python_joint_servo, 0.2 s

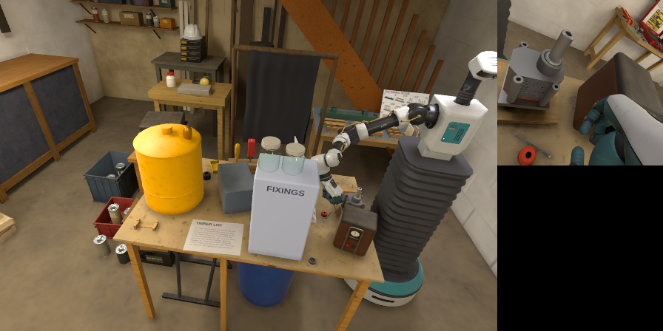R joints 12 61 77 93 -88 -77, 383 -519 132, -2 -4 -100, 40 92 -5, 8, tips 17 30 107, 18 64 108, 7 44 74, -10 40 66, -21 39 59. Torso joints 410. Base. Camera 1475 -699 1038, -80 -18 -57, -26 97 5
arm.servo_j([0.217, 1.072, 1.347, 1.624, -1.537, -1.340])
arm.gripper.move(0.008)
arm.move_thumb(0.017, 0.030, 0.107)
arm.move_index(0.018, 0.064, 0.108)
arm.move_middle(0.007, 0.044, 0.074)
arm.move_ring(-0.010, 0.040, 0.066)
arm.move_little(-0.021, 0.039, 0.059)
torso.move(0.410)
base.move(0.000, 0.000, 0.000)

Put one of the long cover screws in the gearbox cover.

arm.servo_j([0.246, 0.965, 1.240, 1.513, -1.530, -1.434])
arm.gripper.move(0.009)
arm.move_index(0.017, 0.063, 0.108)
arm.move_middle(0.007, 0.043, 0.074)
arm.move_ring(-0.010, 0.040, 0.065)
